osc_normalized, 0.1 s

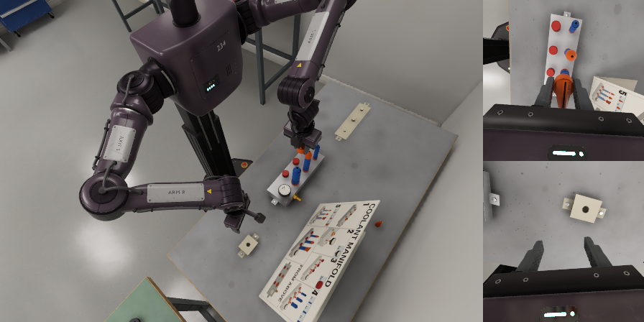R 405 -249 972, 0 0 -100, 34 -94 0, 68. L 433 62 1109, -1 13 -99, 100 9 0, 31. Base. Camera 670 -380 1848, -42 31 -85, 73 67 -12

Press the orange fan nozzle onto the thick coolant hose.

[0.000, 0.000, 0.000, 0.000, 0.000, 0.000, -0.23, 0.023, -0.063, -0.067, 0.001, -0.002, -0.034, 0.65, 0.000, 0.000, 0.000]
